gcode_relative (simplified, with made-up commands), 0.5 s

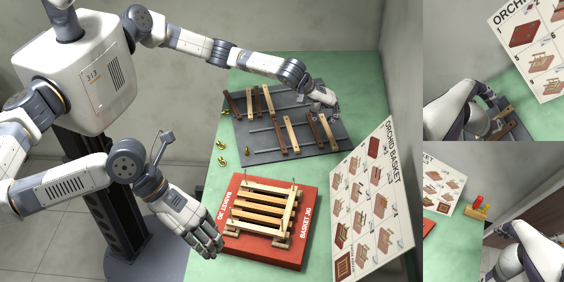R 599 -302 429, 0 0 -100, 100 0 0, 96, tips 15 -12 123, 21 106 124, 4 106 125, -13 107 122, -28 104 102. L 643 384 178, 0 0 -100, -87 -48 0, 26, tips 15 -26 125, 24 -67 125, 7 -67 126, -10 -41 66, -22 -39 60. Base. Camera 968 -679 1198, -43 57 -70, 86 49 -12

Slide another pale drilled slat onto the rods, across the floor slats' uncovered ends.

T2 G91 G1 X-2.8 Y75.9 Z-84.3 A0.2 B-0.3 C4.8 S26.0
